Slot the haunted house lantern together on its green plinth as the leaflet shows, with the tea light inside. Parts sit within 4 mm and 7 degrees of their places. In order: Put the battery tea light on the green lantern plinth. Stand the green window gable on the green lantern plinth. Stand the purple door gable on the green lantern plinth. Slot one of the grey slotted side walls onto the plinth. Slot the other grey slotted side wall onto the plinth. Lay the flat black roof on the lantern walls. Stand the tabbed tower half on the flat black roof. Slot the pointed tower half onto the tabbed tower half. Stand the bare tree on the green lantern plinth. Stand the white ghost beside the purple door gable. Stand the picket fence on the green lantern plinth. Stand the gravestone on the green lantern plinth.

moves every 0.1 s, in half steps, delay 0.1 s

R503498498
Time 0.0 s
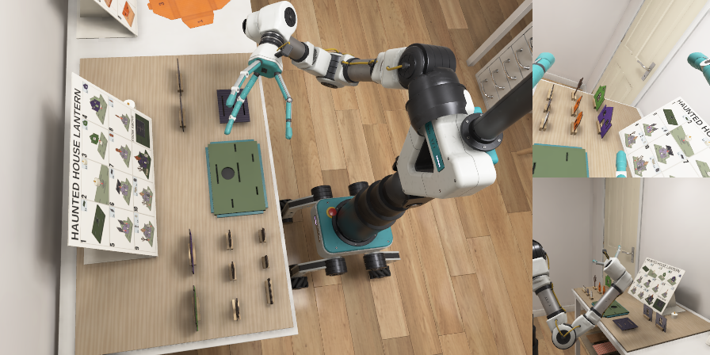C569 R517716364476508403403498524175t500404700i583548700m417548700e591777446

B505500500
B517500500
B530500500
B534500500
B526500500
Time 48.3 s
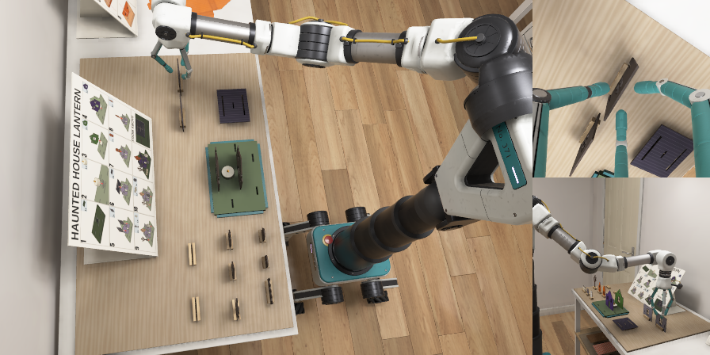C569 R468773434500600500599500512035t500477700i521512699m479512700e558704412

Rt500506500i496497500m505497500
R503496498t500506500i496497500m505497500
Rt500506500i496498500m505497500
Rt500506500i496498500m505497500
Rt500506500i496498500m505497500
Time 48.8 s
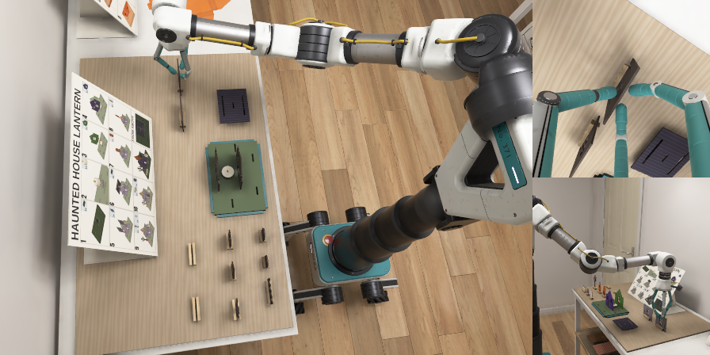C569 R468774434500600500599500512017t500488700i515508699m487507700e558704412

Rt500506500i496498500m505497500
Rt500502499i496498500m501499499
Ri496497500m500499499
Rt500500499i496497500
Ri496497500
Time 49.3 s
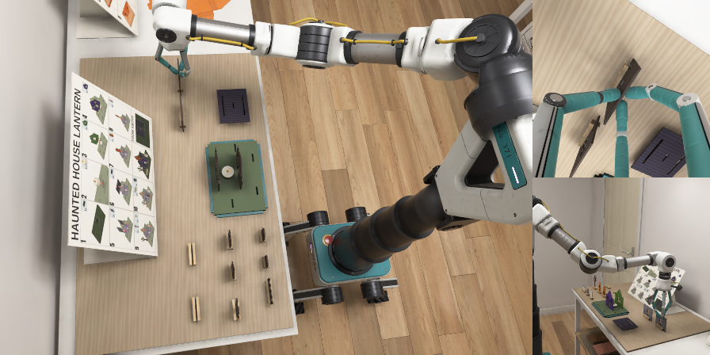C569 R468774434500600500599500512007t500492700i509506700m491506700e558704412

Rt500505498i497497498m505497498
Rt500510496i492494495m511493495
Rt500515494i486491493m516490493
Rm512490494
Rt500514495i488490494
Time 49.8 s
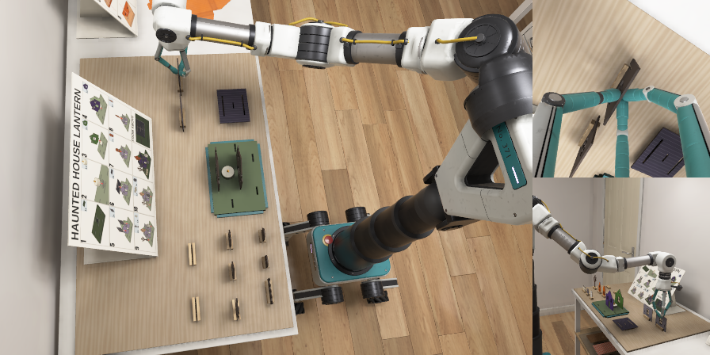C569 R468774434500600500599500512001t500493699i505505698m496505698e558704412

Rm510490495
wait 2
R503472498
R505446496500498500500t500513495i489489494m510489495
R511416484500484500500
R522404466500466500500
R540414436500446500500e528514521
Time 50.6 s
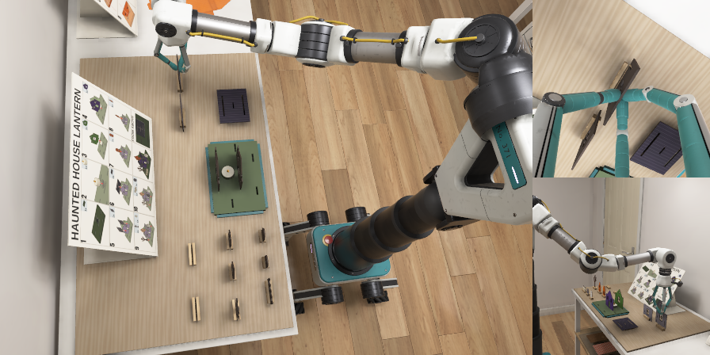C569 R468767434500600500599500515000t500493699i505504698m496504698e558704413

R555434410502432499500i490489494m509488495e540526520
R565456395500426497500
R565468393499424498500
R562476395499424498500
R560480399499422498500e531514519
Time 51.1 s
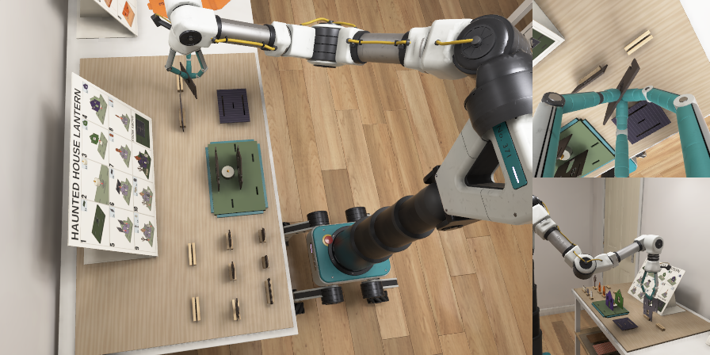C569 R478754417499600501582500557000t500493699i505504698m496504698e567710416

R559484402499422498500i491489495m508488495e527500530
R559484402498422497500e522488541
R561484398498424497500e518472551
R563486394499424498500e508454561
R565486393499428498500e500440564
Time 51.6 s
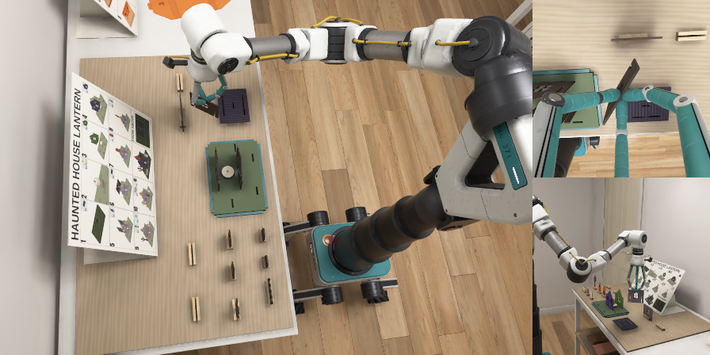C569 R491751396499600501538499593000t500493699i505503698m496503698e573711422

R565490395499436498500e493434558
R558494407498448497500e486438545
R550500419498462497500t500515495i492488496m507488496e484448532
R536506441496476498500e488462521
R523512461497486500500e493476515
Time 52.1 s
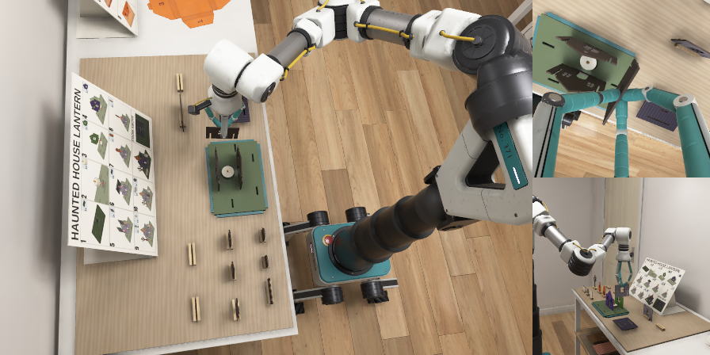C569 R503749375500600501493498600000t500493699i505503698m496503698e571699432

R515510479
hold
hold
Rt500516494i493489495m506489496
R502498499
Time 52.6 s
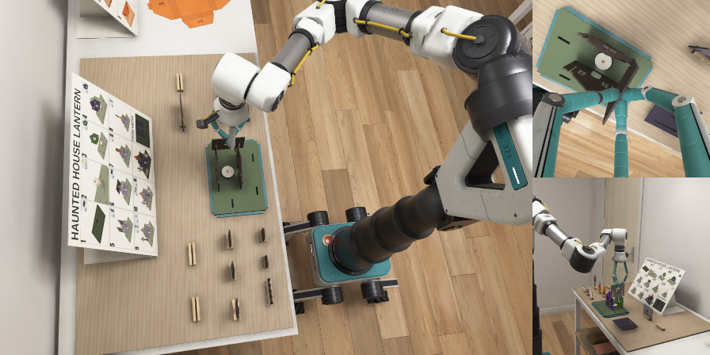C569 R506751370500600500487500599000t500492699i505503699m495503698e570696434

hold
hold
R502498499497500500500
R501500502493500498500
R501502502492502499500
hold
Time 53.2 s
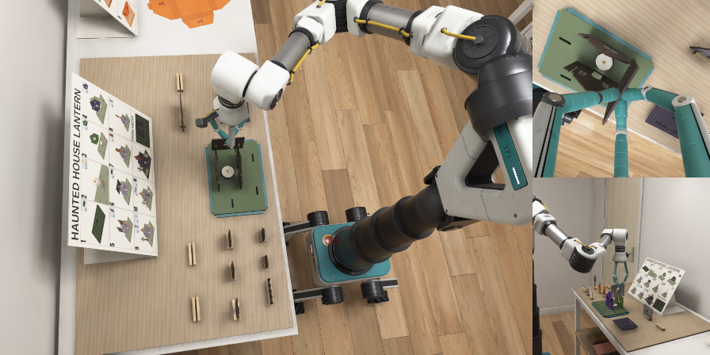C569 R506751371501600498487502599000t500492699i505503698m495503698e571696434

R503500498
R503504498500500500500
R503508498
R502512499
R502512499
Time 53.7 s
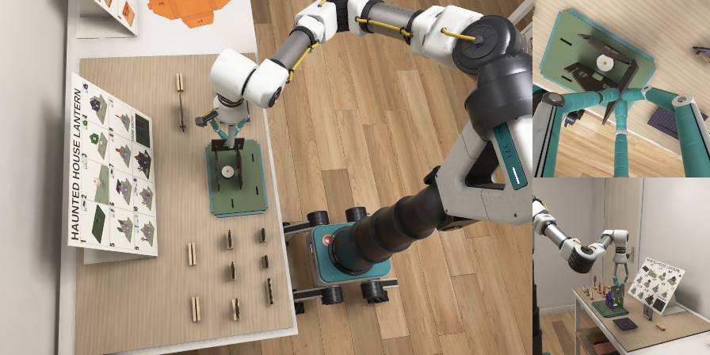C569 R506753371501600496488504599000t500492699i505503698m495503698e572696435

R503512498
R503512498
R503512498
R502512499
R502512499
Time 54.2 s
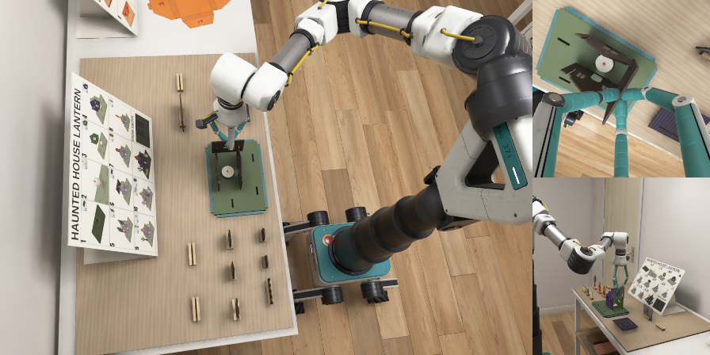C569 R506756371501600496488504599000t500492699i505503698m495503698e572697435

R502512499t500516493i494488495m505489496
R503512498
R503512498
R503512498
R503512498
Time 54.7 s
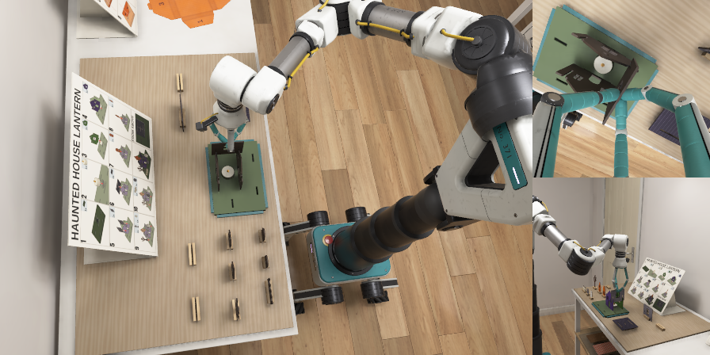C569 R506759371501600496488504599000t500492699i505502698m495503698e573698435

R502512499
R502512499
R502512499
R502512499
R503512498
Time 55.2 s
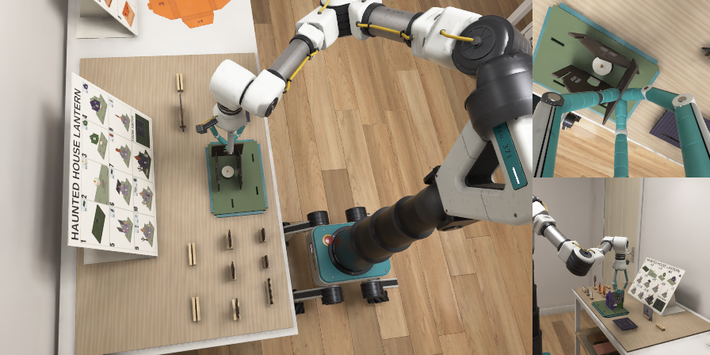C569 R506762371501600496488504599000t500492699i505502698m495503698e574699434

R503512498
R503512498
R502512499
R502512499
R502512499
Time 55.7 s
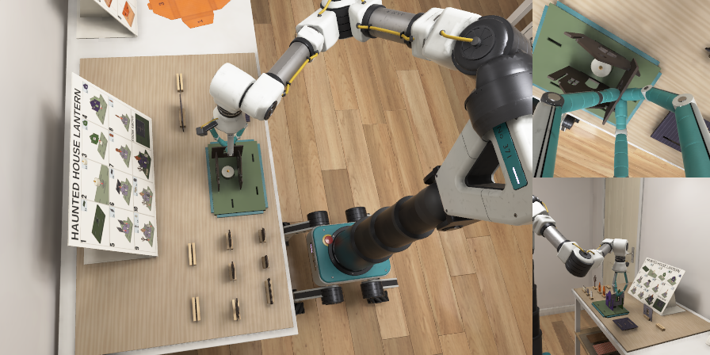C569 R506765371501600496488504599000t500492699i505502698m495503698e574700434

R503512498
R503512498
R503512498
R502512499
R502512499
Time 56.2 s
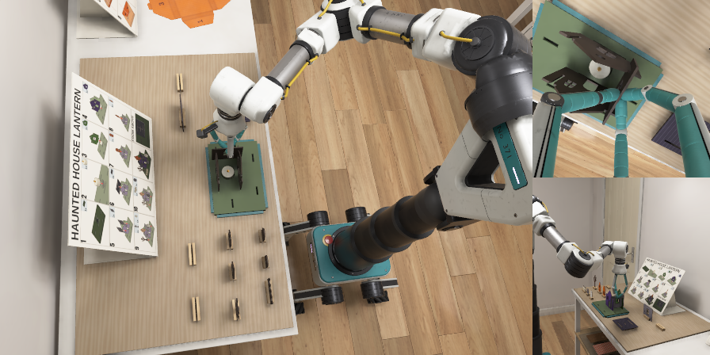C569 R506769371501600496488504599000t500492699i505502698m495503698e575701433

R502510499
R503510498
R503510498
R503508498
hold
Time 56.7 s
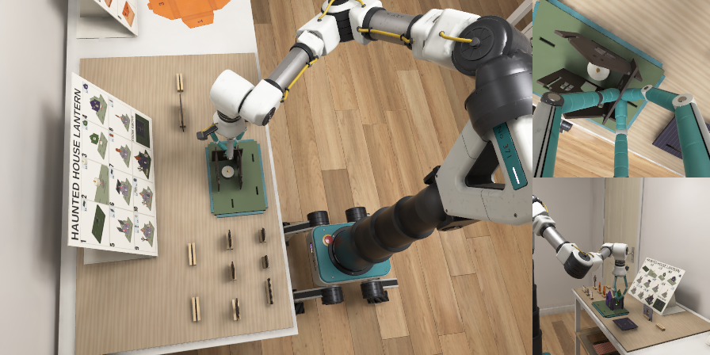C569 R506771371501600496488504599000t500492699i505502698m495503698e575702433

hold
R502498499t500514495i495491497m504492497
Rt500505498i498497499m501497499
Rt500499500i501500500m499500500
Rt500499500i501500500m499500500
Rt500499500i502501500m498501500
Rt500498500i502501500m498501500
Rt500497500i503501500m497501500
hold
R502492499t500498500i503502500m497502500
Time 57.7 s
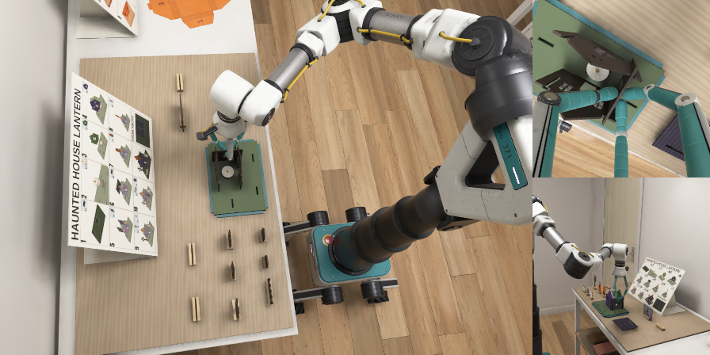C569 R506772371501600496488504599007t500488699i508504699m492504698e576702433

R500476500500498500500t500493500i508505501m492505501
R494458505500494500500t500488500i512508501m487508501
R475458523501474502500t500486500i514508501m486508501
R452470543501452502500
R441484555501434502500
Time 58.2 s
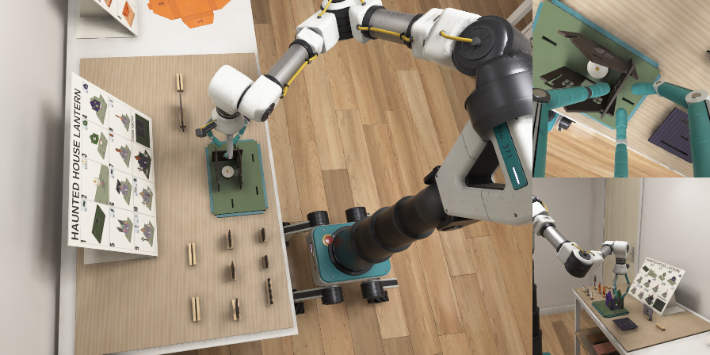C569 R505767372501600496484504599037t500475699i521512700m479512699e574700434

R440490554501426502500
R447490549501422504500e479464508
R452490546501422504500e479466508
R455492543502422503500e479468505
R455492543502424503500
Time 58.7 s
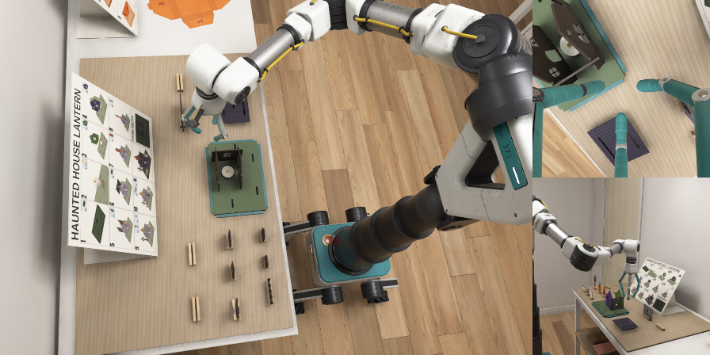C569 R493765383501600497436503577046t500471699i526514700m475515700e569693435

R454492542501422502500
R453492544501422502500
R452494546501422502500
R450496547502424503500
R447500549502430503500
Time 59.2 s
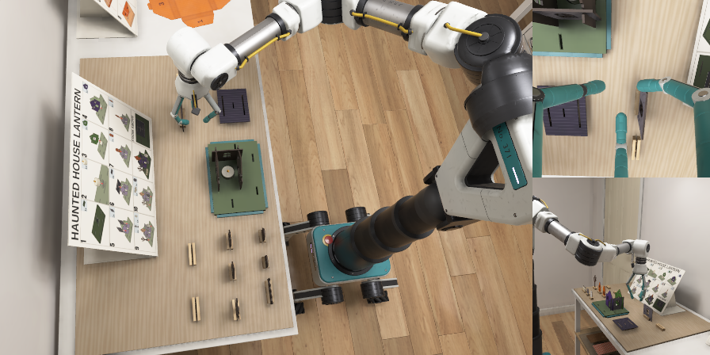C569 R482764393501600499405501530046t500471699i526514700m475515700e564688434

R448502548502438503500
R460510540501454502500
R473514525501472502500
R488512514501486502500
R496504505
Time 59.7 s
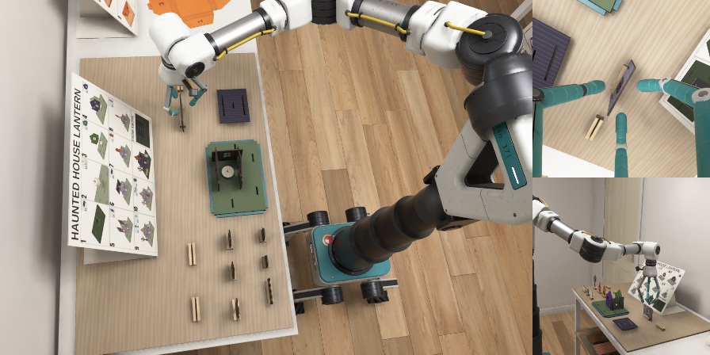C569 R472766402500600499401500489046t500471699i526514700m475515700e560686431

hold
hold
R503516498t500502500i497498500m503498500
R503534498502502499500t500504500i495497500m504497500
R505542496t500504500i495497500m504497500
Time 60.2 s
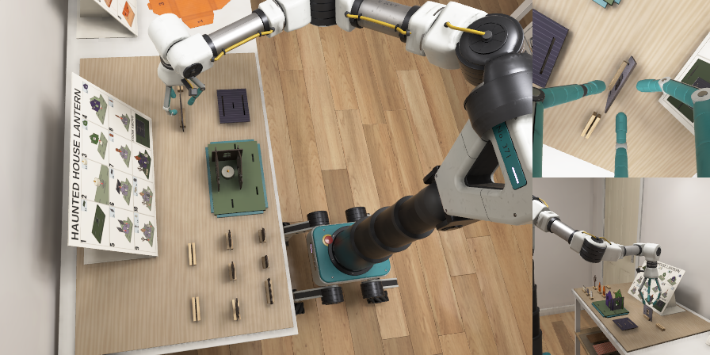C569 R471768403500600500401500487043t500472699i524514700m476514700e559686431

R503536498t500504500i495497500m504498500
R503520498t500504500i495497500m505498500
Rt500504500i495497500m505498500
Rt500504500i495497500m504498500
Rt500504500i495497500m504497500
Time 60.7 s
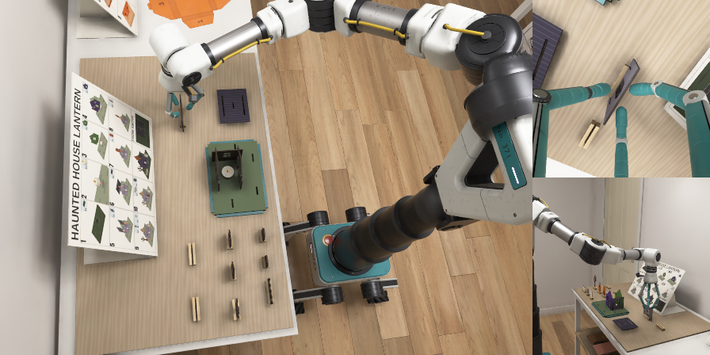C569 R471774403501600500401501488027t500479699i516509700m483510699e559689428

Rt500504500i495497500m504497500
Rt500504500i495497500m504497500
Rt500504500i495497500m504498500
Rt500504500i495497500m504498500
Rt500504500i495497500m504498500
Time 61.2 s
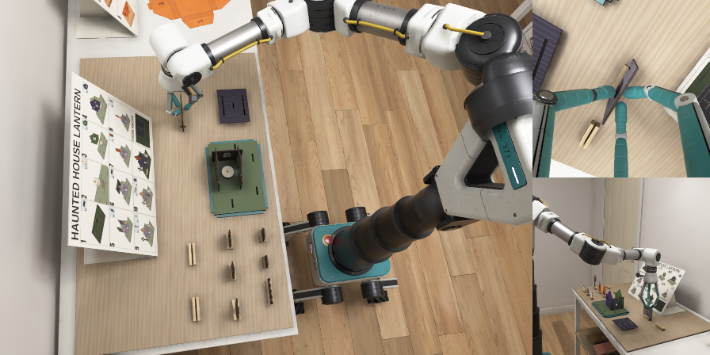C569 R471774403500600500401500488011t500485699i508504700m489506699e559689428

Rt500504500i495497500m504498500
Rt500504500m504498500
Rt500499500i499500499m504498500
Rt500501500i497498499m501499500
Rt500506498i491495496m507496497
Rt500511496i484491493m513493493
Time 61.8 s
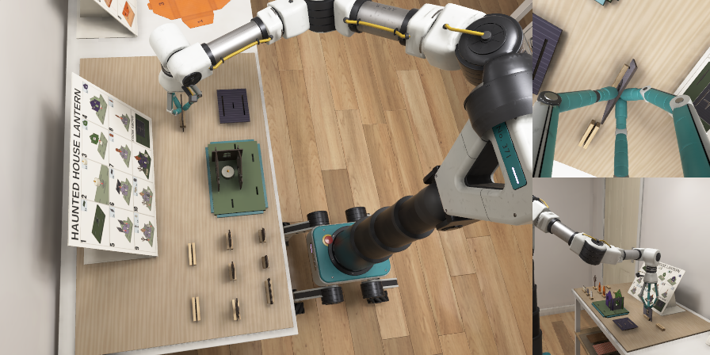C569 R471774403500600500401500488003t500489699i504502700m494503700e559689428

Rt500514494i481489490m518490491
Rt500513495i481489491m517491492
hold
hold
R503474498
R503446498500496500500
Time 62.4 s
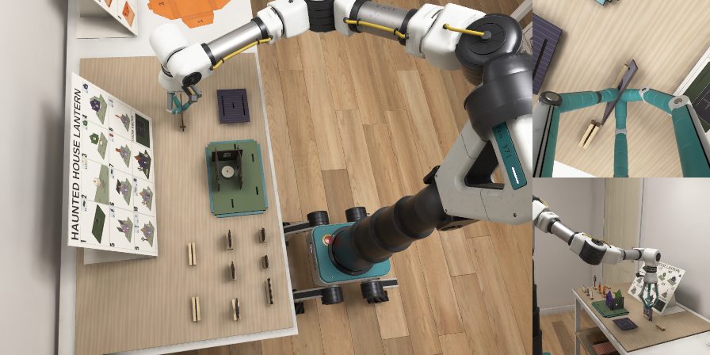C569 R471774403500600500401500488000t500491698i503502700m495502699e559689428

R502406496500484500500
R510380490500468500500e495450526
R527376463500448500500
R547386433500434500500
R566410407499426498500
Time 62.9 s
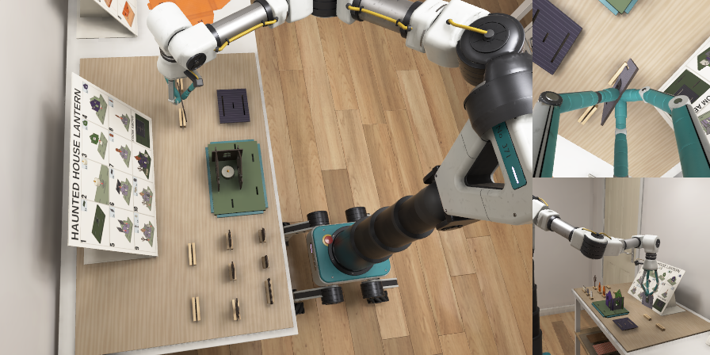C569 R473754400499600500405500467000t500491698i503502700m495502699e559682433

R571428398500424497500
R573442397500422497500
R572452395500422497500
R572458395499420498500
R573464394499422498500
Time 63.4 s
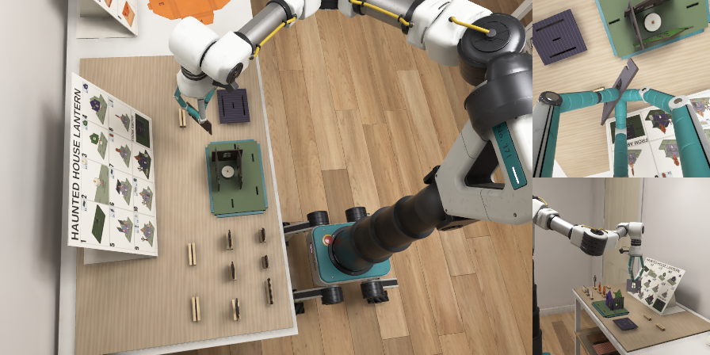C569 R488740379500600501438500421000t500491698i503502700m495502699e560678436

R575472390499422498500
R580484386499422498500e479504475
R575508390499428498500e480512473
R568532403499438498500
R551556428499452498500
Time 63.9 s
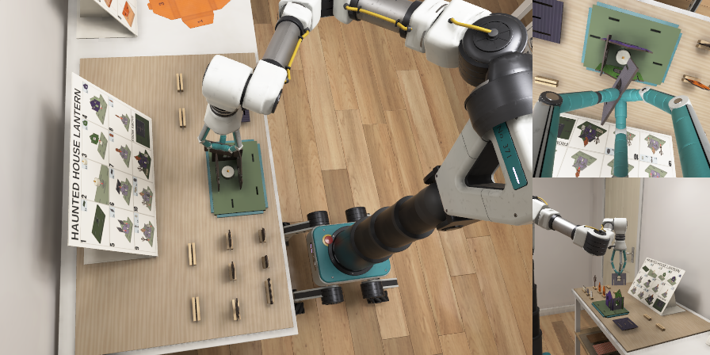C569 R504737356500600500490500401000t500491698i503502700m495502699e556679431

R534566452499464498500
R519564476500476500500
R510550490500486500500
R505530496
R503512498
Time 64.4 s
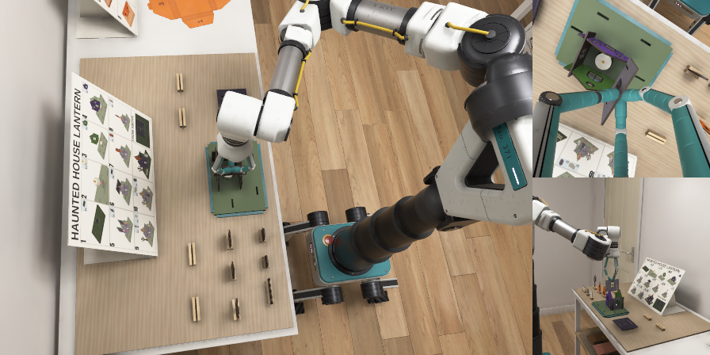C569 R509750348500600500512500401000t500491698i503502700m495502699e555685427

hold
hold
hold
R502498499497498500500
R503500500492498499500
R501500502489498498500
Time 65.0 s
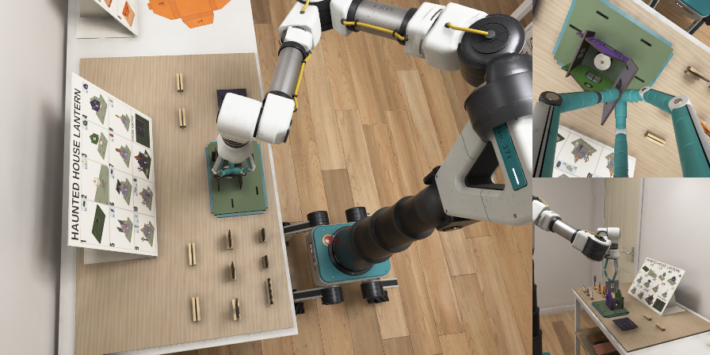C569 R509751348501600499513499401000t500491698i503502700m495502699e556686427

hold
R503500500
R503504498
R503508498
R503512498
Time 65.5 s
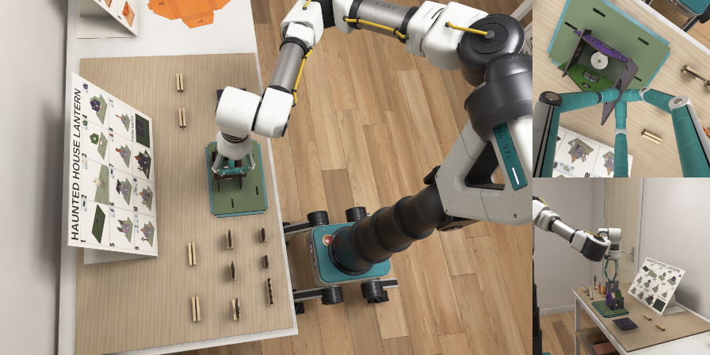C569 R509752348501600495514495401000t500491698i503502700m495502699e558686429

R502512499
R502512499
R502512499
R503512498
R503512498
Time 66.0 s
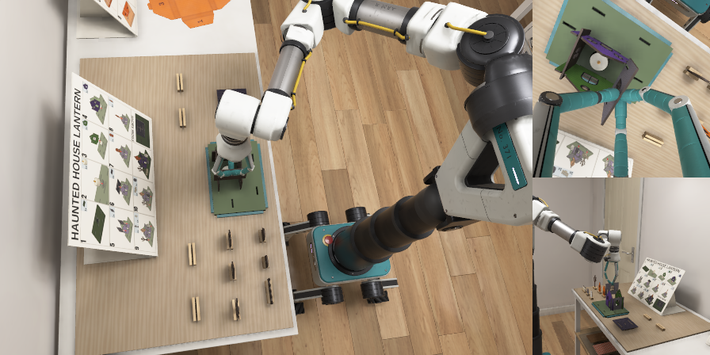C569 R509755348501600495514495401000t500491698i503502700m495502699e558687429

R503512498
R503512498
R502512499
R502512499
R502512499
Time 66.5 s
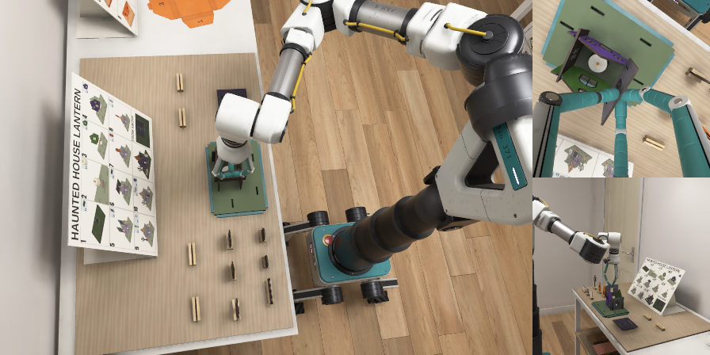C569 R509758348501600495514495401000t500491698i503502700m495502699e559688428

R502512499
R503512498
R503512498
R503512498
R502512499
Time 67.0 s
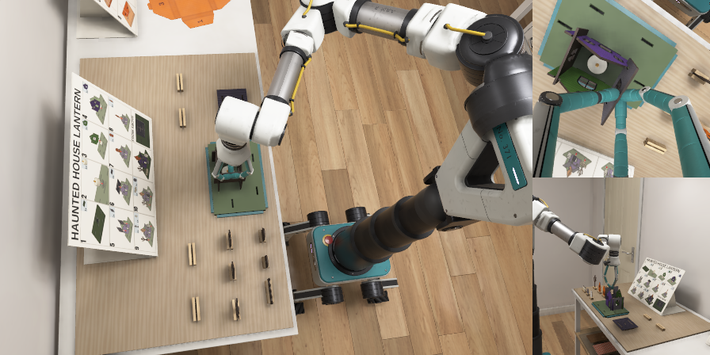C569 R509761348501600495514495401000t500491698i503502700m495502699e559689428

R502512499
R502512499
R503512498
R503512498
R503512498
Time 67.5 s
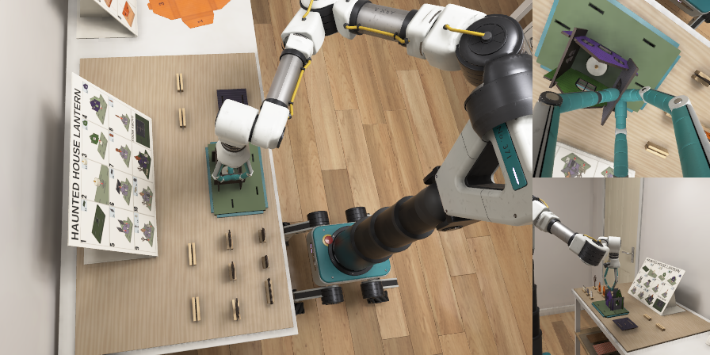C569 R509764348501600495514495401000t500491698i503502700m495502699e560691428

R502512499
R502512499
R502512499
R503512498
R503512498
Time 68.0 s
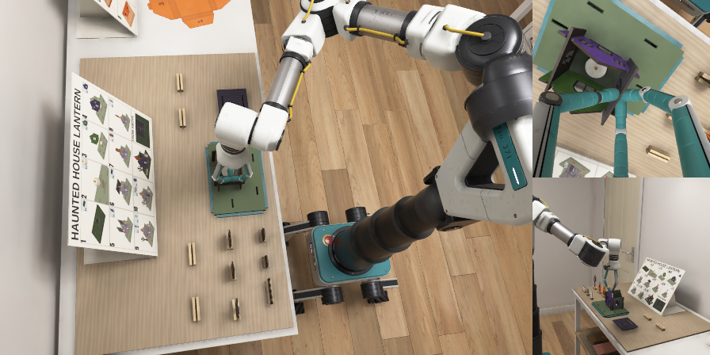C569 R509768348501600495514495401000t500491698i503502700m495502699e560692428

R503514498
R502514499
R502512499
R502510499
R502508499
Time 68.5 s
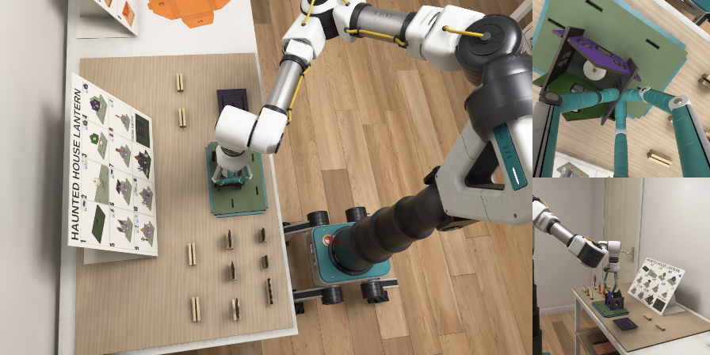C569 R509771348501600495514495401000t500491698i503502700m495502699e561693427

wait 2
Rt500509497i485491493m513493494
R503498498t500504499i494497498m505497498
Rt500499500i501500500m499500500
Rt500499500i501500500m499501500
Rt500498500i502501500m499501500
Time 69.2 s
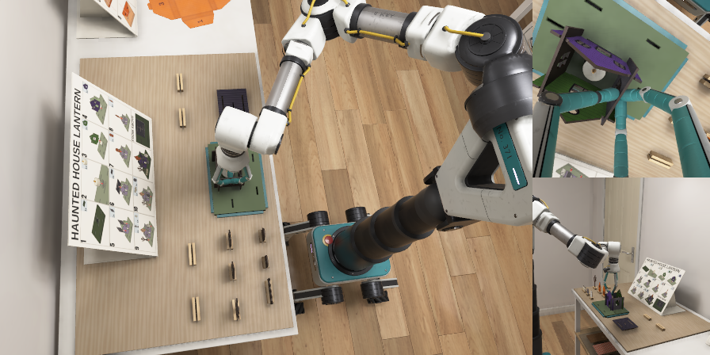C569 R509772348501600495514495401002t500490699i504503700m493503699e561693427

Rt500498500i502501500m499501500
Rt500496500i504502500m497501500
Rt500497500
R500496497i506503499m496502500
Rt500501500m497502500
Rt500501501m498502500
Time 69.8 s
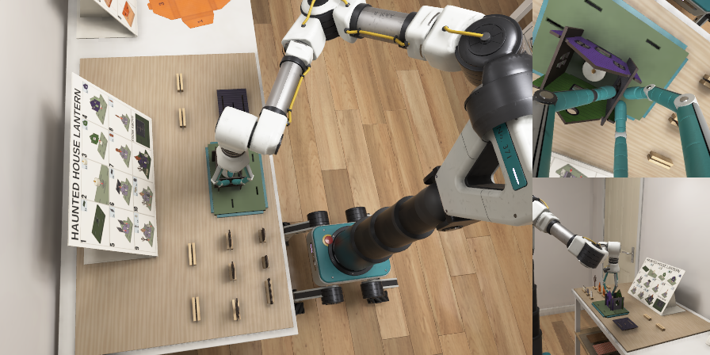C569 R509772348501600495514495401012t500485699i509506700m490505699e561693427

hold
R503496498
R503492498
R503488498t500499500
R502482499
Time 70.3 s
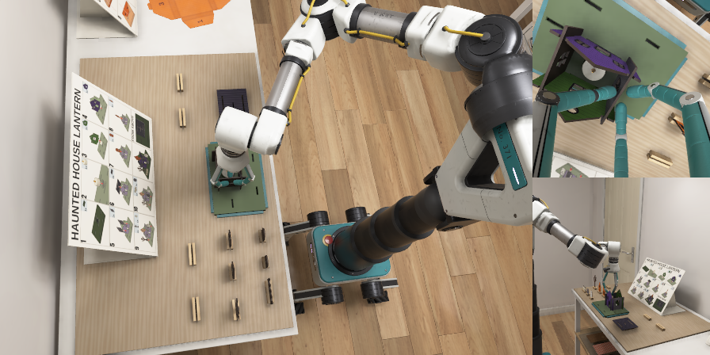C569 R509771348501600495514495401015t500486700i512507699m488507699e561693427

R502478499
R502478499
R503480498
R503486498
hold
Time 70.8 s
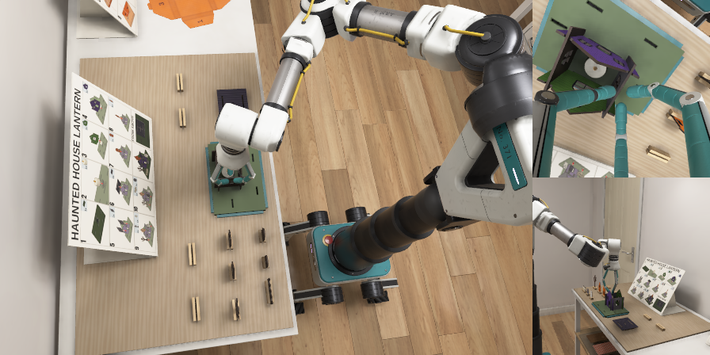C569 R509767348501600495514495401016t500485700i512507699m488507699e560692427

hold
R502496499
hold
R502494499t500498500i502501500m498502500
R501474502502506499500t500492500i507504500m493504500
R502448509502514499500t500487500i512507500m488507500
R499426536502530499500t500484500i515508500m485508500
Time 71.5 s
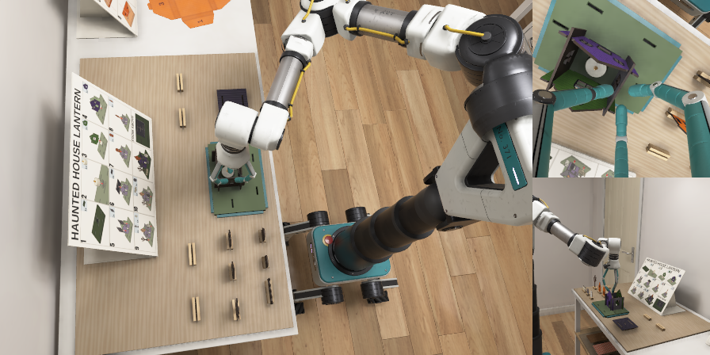C569 R509765348501600495512495401027t500480700i517510699m483510699e560691428

R498418568502546499500t500484500i515509500m485509500
R496434600503560498500t500484500i515509500m485509500
R497456617503568498500t500484500i515509500m485509500
R495482621503572498500t500483500i515508500m485509500
R493496619503572498500t500483500i515508500m485508500e555460561
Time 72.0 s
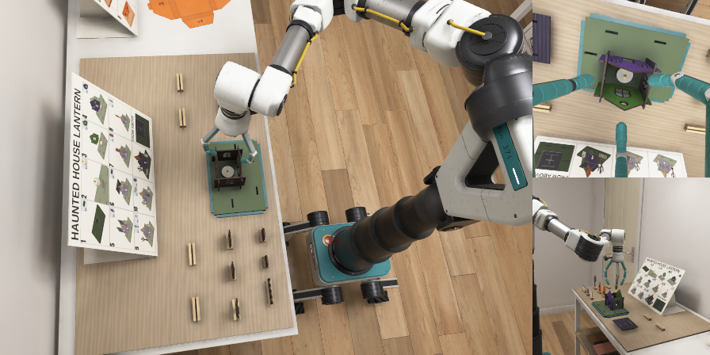C569 R508752366501600496474497403082t500453700i541524699m459524700e565684438

R494508616503574498500t500483500i515509500m485508500
R494514614503574498500t500485500i514508500m486508500
R495522611503574498500
R496530610504572499500
R493542609504574499500
